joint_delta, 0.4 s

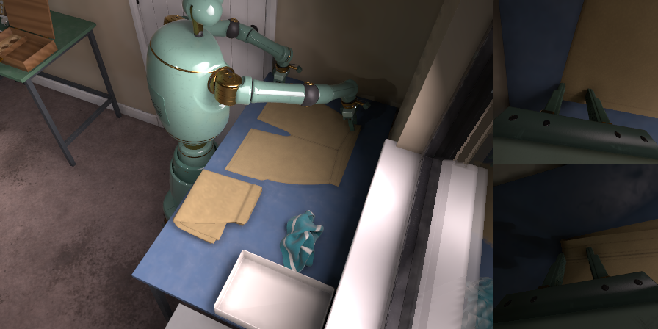R joints 90 31 -113 46 -117 71 -121, 656 -401 17, 19 -28 -94, -83 -56 0, 40. L joints 81 7 -93 71 104 -96 38, 516 8 14, 0 0 -100, -83 -56 0, 39. Torso joints 299. Base. Camera -472 -1266 1338, 33 54 -77, 85 -52 0

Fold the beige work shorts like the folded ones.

R496500501496501496499498 L498500500500498502500497 B500500500
